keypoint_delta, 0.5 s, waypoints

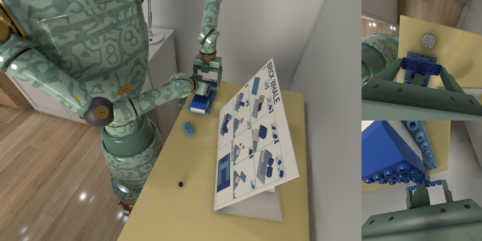R 66 583 733, 49 55 67, -82 2 58, 0. L 79 585 761, 0 100 0, 93 0 -36, 95. Base. Camera 646, -5 74 67, 100 7 0

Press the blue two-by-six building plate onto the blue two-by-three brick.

R501510501501506494494506500 L501507500491500503510500496 B500500500
